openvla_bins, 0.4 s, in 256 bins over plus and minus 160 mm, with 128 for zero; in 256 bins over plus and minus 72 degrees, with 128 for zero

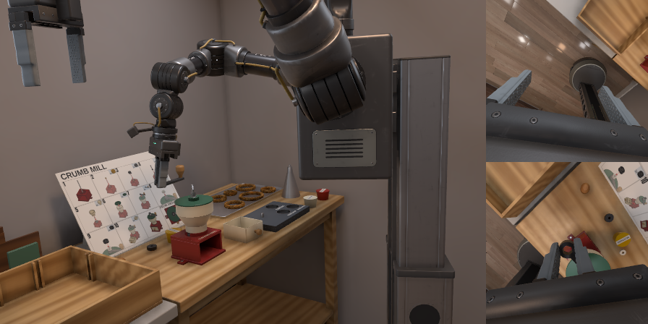R -228 55 1262, -10 99 11, -47 -15 87, 23. L -276 -127 678, 6 98 20, 19 -21 96, 110. Base. Camera 539, -6 -98 -20

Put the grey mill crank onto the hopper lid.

184 117 170 127 129 128 0 128 128 128 128 128 128 255 128 128 128
